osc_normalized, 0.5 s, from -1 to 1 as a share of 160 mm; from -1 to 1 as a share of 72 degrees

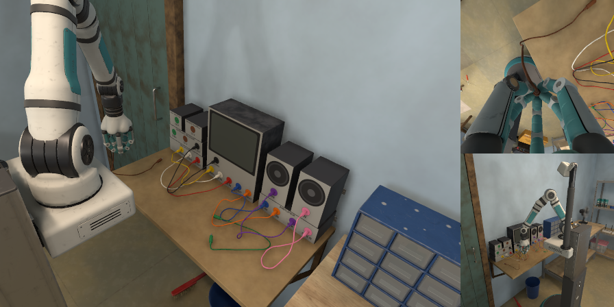R 341 306 215, 0 0 -100, 19 -98 0, 10, tips 0 -16 144, 14 -5 144, 7 8 145, -8 10 144, -10 -4 145. Base. Camera -96 -623 853, 63 55 -55, 69 -72 7

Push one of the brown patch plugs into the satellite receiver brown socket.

[0.034, -0.303, -0.283, 0.000, 0.004, 0.387, 1.00, 0.000, 0.000, 0.000, 0.000, 0.000, 0.000, 0.000, 0.000, 0.000, 0.000, 0.000, 0.000, 0.000, 0.000, 0.000, 0.000, 0.000, 0.000]
